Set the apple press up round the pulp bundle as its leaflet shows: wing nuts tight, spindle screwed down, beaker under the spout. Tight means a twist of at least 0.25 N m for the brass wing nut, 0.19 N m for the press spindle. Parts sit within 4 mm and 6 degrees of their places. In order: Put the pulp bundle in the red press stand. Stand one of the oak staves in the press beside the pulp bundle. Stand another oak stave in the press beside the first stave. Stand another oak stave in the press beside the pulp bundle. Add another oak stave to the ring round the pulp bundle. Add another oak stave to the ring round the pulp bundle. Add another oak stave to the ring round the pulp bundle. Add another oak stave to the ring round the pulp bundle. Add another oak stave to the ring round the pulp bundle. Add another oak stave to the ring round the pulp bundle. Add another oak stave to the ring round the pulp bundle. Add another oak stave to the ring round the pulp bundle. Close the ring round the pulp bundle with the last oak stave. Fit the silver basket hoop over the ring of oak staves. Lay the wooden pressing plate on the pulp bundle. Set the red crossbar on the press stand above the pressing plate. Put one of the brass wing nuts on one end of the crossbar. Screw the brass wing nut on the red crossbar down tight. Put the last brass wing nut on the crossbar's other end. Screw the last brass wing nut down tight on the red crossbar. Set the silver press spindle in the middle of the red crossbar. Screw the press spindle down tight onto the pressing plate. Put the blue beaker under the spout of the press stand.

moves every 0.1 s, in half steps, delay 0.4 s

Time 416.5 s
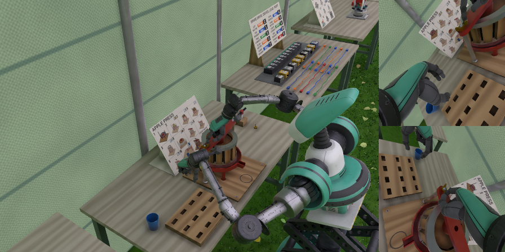C534 R529763602514599502402514489000t533578595i521611621m505540564r490537559l478538554e618735642 L492773549500600500549500413042t515482624i524425625m506425625r490460566l479461560e543762463

R510498465
Ri517489502
Ri518489502
Ri519489502
Ri520489502
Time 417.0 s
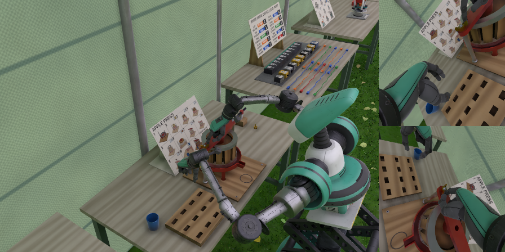C534 R529763601514599501401514491000t533578595i522610621m505540564r490537559l478538554e618734641 L492773549500600500549500413042t515482624i524425625m506425625r490460566l479461560e543762463

R508498471i521489502
R507498483
R504498498i521490502
R501496512
R499492518i518489501
R501478512e504492500
R502462506i508491501e502480494
R504444498i504495500
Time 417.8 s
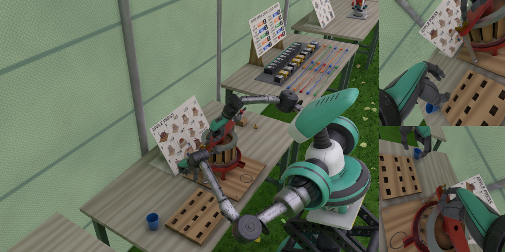C534 R529763602514599502401514490000t533578595i527610622m505540564r490537559l478538554e618735642 L493773549500600500549500413042t515482624i524425625m506425625r490460566l479461560e543762463

R504438496i499502499
R500444498i489509499
R500464500i488509499
R500500500i490507499
R500528502
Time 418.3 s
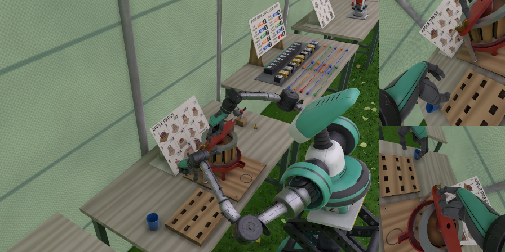C534 R528757606515599502402515486000t533578595i543599623m505540564r490537559l478538554e618732641 L493772548500600500549500413042t515482624i524425625m506425625r490460566l479461560e543762463

R500532500
hold
hold
hold
Rt500498502
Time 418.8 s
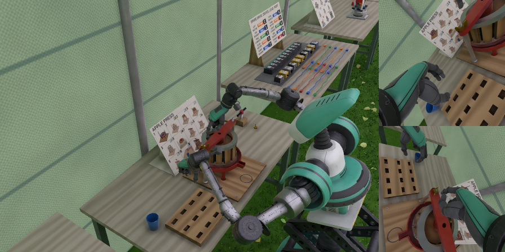C534 R528751606514599502402514485000t533578595i530609621m505540564r490537559l478538554e618730640 L493772548500600500549500413042t515482624i524425625m506425625r490460566l479461560e543762463

Rt499485515i498499501m500499512r500500501
Rt493453531i496497503m500510540l501500501
Rt488427528i495496503m500541557r500502505l501500502
Rt487433515m501564546r500501504l501501504
Rt488451499m501556521
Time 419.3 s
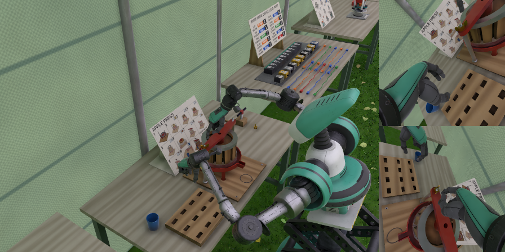C534 R528754606514599502402514485000t533577596i529610621m505540564r490537559l478538554e618731640 L493772548500600500549500413042t515482624i524425625m506425625r490460566l479461560e543762463

Rt492476495m501531503r500500502l500501503
Rm500511499
Rr500501501
Rr500501501
R502500506t500508501i500497501m500496500r500501502
